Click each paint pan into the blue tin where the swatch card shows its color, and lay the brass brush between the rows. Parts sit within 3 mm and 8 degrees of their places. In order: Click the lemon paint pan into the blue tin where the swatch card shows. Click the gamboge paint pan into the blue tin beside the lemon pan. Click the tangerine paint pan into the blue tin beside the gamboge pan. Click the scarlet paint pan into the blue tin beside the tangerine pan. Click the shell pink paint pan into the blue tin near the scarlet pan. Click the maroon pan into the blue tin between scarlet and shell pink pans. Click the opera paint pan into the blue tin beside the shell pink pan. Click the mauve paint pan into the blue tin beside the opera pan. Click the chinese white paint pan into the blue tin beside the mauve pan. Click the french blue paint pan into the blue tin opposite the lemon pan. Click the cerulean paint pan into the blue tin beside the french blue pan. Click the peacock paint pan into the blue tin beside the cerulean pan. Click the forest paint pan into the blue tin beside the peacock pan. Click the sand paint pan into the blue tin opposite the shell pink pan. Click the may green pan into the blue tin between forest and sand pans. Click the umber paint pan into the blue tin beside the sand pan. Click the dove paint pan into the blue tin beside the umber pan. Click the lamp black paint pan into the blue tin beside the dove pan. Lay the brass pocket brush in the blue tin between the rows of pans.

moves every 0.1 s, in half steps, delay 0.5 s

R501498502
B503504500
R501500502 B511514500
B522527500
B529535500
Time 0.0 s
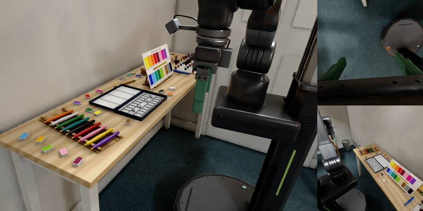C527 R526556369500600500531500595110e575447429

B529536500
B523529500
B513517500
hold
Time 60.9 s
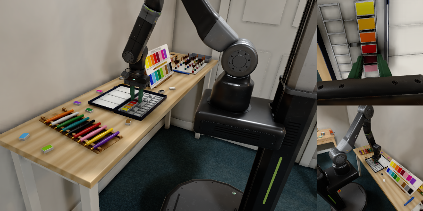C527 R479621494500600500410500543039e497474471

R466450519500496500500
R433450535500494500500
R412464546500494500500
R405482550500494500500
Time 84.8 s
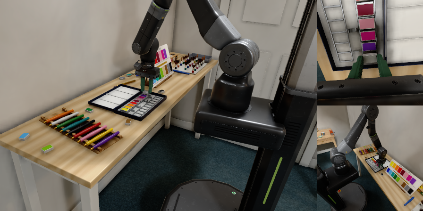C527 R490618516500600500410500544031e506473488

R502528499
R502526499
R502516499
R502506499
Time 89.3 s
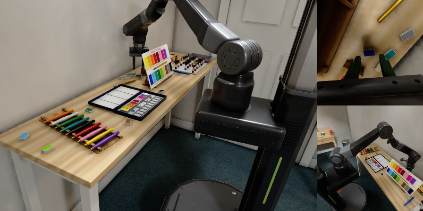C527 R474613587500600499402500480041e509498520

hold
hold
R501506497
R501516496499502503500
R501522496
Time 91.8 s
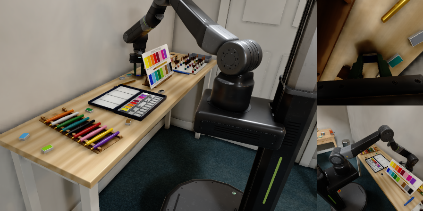C527 R475620587500600500402500479031e508503522

R462496390498516501500
R466498389500516500500
R469498386500516500500
R477498386500514500500
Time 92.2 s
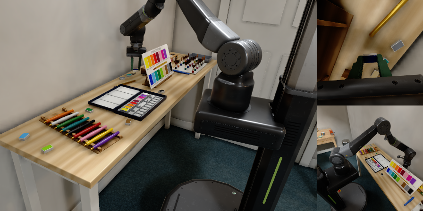C527 R470609574499600500401499488031e507491513

R486498385500514500500
R496498384498516501500
R506498383498516501500
R517498386500516500500
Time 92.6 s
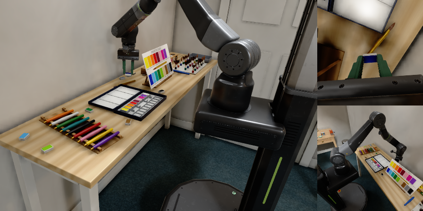C527 R462608551499600500400499500031e503483500

R529498389499516498500
R540500391497516499500
R547500394498516501500
R551498394500516500500
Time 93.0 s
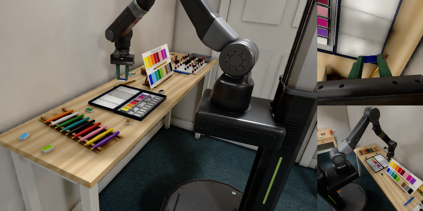C527 R458608526499600500401499511031e500477486

R554500396500516500500
R555504399500514500500
R554510402498514501500
R548520412497514499500
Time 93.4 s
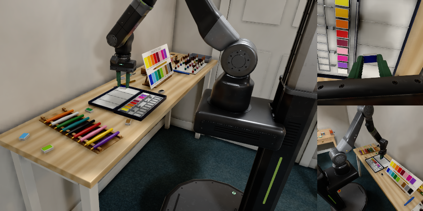C527 R464608503500600500403500523031e501470472

R541528429497512499500
R524530457500508500500
R511526482500506500500
R503516497
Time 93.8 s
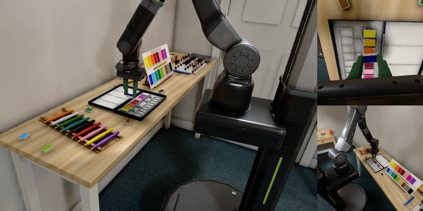C527 R475608480499600501406499534031e505465459

hold
R502498499
hold
hold
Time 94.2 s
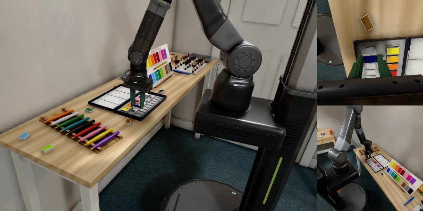C527 R483614465500600500409500542031e502466449

hold
R503500501
hold
R501500502
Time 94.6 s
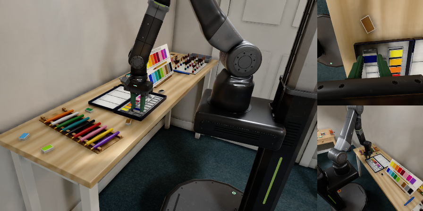C527 R483616465500600500410500543031e500468448

hold
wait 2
R502508499
R502516499
R502518499
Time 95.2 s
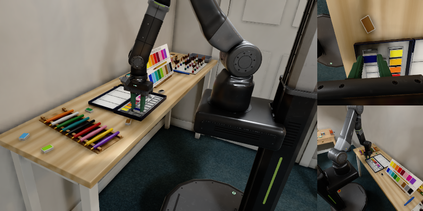C527 R483616465500600500410500543031e500468448

R502516499
R502520499
R502522499
R502522499
R502526499
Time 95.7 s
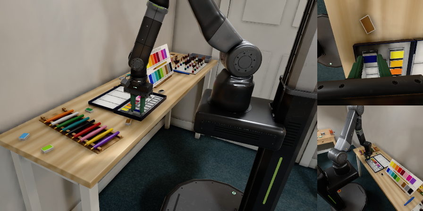C527 R483618465500600500410500543031e498470448

R502528499
R502526499
R502516499
R502506499
